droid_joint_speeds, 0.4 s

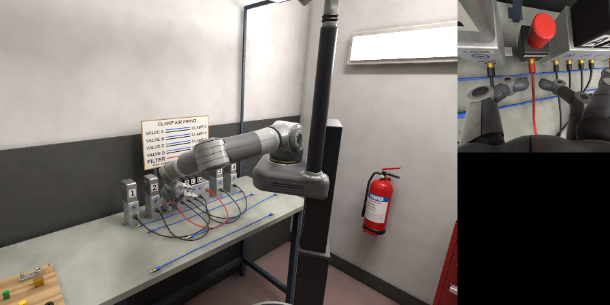R joints -63 90 -64 106 68 39 85, 620 -28 82, 26 -51 -82, -62 -74 26, 17, tips 0 -21 158, 30 125 157, 0 19 160, -30 122 159. Torso joints 990. Base. Camera -36 1106 720, 29 -92 -27, -95 -30 2

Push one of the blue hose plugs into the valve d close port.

[-0.23, -0.19, -0.11, 0.34, -0.16, 0.13, 0.10, 0.89, 0.000, 0.000, 0.000, 0.000, 0.000, 0.000, 0.000, 0.000, 0.000, 0.000, 0.002, -0.002, 0.000, 0.000, 0.000, 0.000]
